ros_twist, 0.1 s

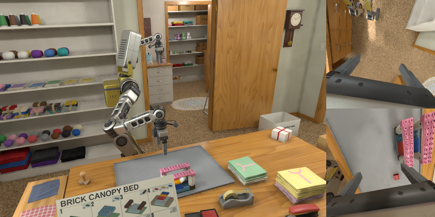R 149 -551 177, 0 -1 -100, 4 -100 1, 110. L 386 338 527, 0 0 -100, 0 100 0, 110. Base. Camera -92 -1557 795, 24 91 -35, 96 -27 -4

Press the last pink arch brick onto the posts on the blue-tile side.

right_twist: {linear: {x: -0.012, y: 0.037, z: 0.001}, angular: {x: 0.00, y: 0.00, z: 0.00}}
right_gripper: {position: 0.110}
left_twist: {linear: {x: 0.000, y: 0.000, z: 0.000}, angular: {x: 0.00, y: 0.00, z: 0.00}}
left_gripper: {position: 0.110}
cmd_vel: {linear: {x: 0.000, y: 0.000}, angular: {z: 0.00}}
